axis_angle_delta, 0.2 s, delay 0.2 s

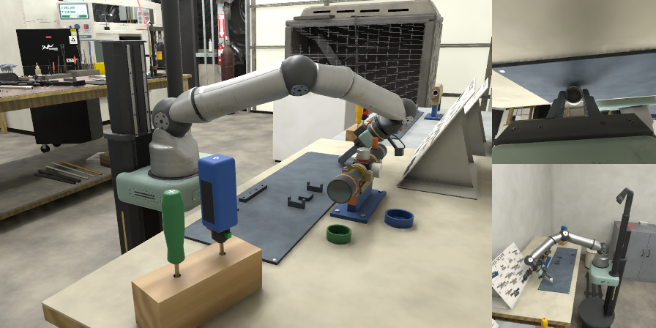R 451 338 25, -71 1 -70, -1 -100 0, 33. Base. Camera 785 -859 378, -48 82 -30, 87 50 -2

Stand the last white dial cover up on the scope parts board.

position: -0.1 -0.1 -0.3; gripper: 0.0
base: 0.0 0.0 0.0
